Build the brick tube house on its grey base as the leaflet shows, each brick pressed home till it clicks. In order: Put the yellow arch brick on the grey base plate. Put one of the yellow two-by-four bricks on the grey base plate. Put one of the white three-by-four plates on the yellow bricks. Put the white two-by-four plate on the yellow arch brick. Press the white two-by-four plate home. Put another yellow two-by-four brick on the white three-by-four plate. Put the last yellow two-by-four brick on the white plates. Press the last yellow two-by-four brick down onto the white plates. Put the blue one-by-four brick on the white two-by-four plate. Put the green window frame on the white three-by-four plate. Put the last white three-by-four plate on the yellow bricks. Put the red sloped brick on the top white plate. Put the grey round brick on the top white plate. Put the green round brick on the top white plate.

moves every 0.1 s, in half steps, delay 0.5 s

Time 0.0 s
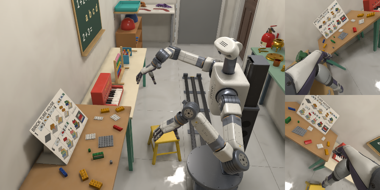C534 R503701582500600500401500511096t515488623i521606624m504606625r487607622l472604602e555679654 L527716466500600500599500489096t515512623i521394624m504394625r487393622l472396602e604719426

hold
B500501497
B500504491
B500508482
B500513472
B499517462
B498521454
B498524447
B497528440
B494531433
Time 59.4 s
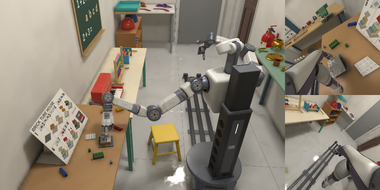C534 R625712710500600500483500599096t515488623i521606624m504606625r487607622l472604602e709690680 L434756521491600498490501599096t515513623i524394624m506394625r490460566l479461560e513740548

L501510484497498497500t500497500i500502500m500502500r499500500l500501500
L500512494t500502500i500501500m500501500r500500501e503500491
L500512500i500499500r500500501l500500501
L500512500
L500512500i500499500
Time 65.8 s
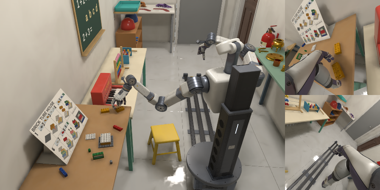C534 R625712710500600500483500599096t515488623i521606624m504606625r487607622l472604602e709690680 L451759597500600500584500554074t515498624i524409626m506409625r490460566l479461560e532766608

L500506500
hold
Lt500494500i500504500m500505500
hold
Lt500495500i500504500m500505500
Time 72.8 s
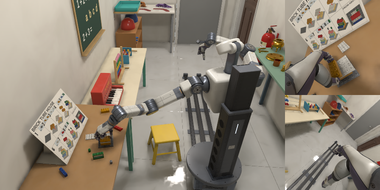C534 R625712710500600500483500599096t515488623i521606624m504606625r487607622l472604602e709690680 L435757509500600499599500511058t515489624i523416625m506416625r490457556l478458551e508741565

hold
hold
hold
hold
L499526501t503465492m499518496
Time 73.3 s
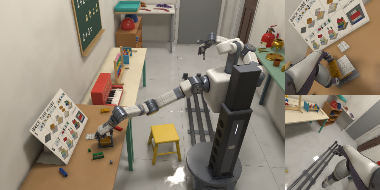C534 R626713710500600500483500599096t515488623i521606624m504606625r487607622l472604602e709690680 L435758509499600499599502512058t515489624i523416625m506416625r490457556l478458551e508742565

L499520501
L500514500
L500510500t502473496i499513499m500514498
L500506500t500491500i500505500m500505500
L500502500t500501500i500499500m500499500
L500500500t500503500i500497500m500497500
Lt500504500i500495500m500495500
Lt500509500i500491500m500491500r500502504l500501504
L500496500t500507500i500494500m500493500r500501504l500501503
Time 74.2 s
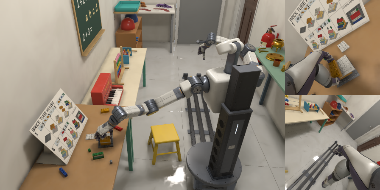C534 R625712710500600500483500599096t515488623i521606624m504606625r487607622l472604602e709690680 L435758509500600499599501511058t515489624i523416625m506416625r490457556l478458551e508742565

L500480500t500503500i500499500m500499500r500502506l501502505
L499464504r500500504l500500503
L497446520t500499500r500500504l500499503
L494442541500498500500r500500502l500500502
L488460572500496500500r500500502
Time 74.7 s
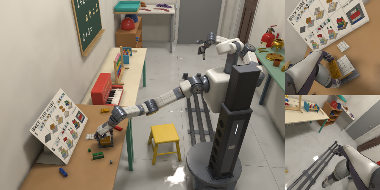C534 R625712710500600500483500599096t515488623i521606624m504606625r487607622l472604602e709690680 L435758509500600499599500511074t515497624i523408625m506408625r490458558l478459553e508741565

L486490598r500500502
L483506612501496499500l501500501e516544538
L482508613503496500500r500501501
L483508609501496501500
L483510612501496501500l500501501
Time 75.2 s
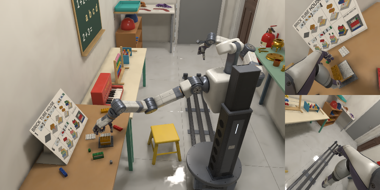C534 R625712710500600500483500599096t515488623i521606624m504606625r487607622l472604602e709690680 L434746515500600499599500512075t515498624i523408625m506409625r490459564l478460558e507738566

L483510615500496500500
L482510613501496499500
L483508612503496500500
L485508611501496501500
L483508609501496501500
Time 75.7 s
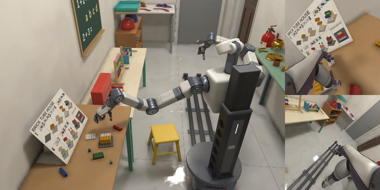C534 R625712710500600500483500599096t515488623i521606624m504606625r487607622l472604602e709690680 L430747543500600499599500516075t515498624i523408625m506409625r490460566l479460559e510747575

L482510608500496500500
L484520596500496500500
L488530581
L492534551
L496534521
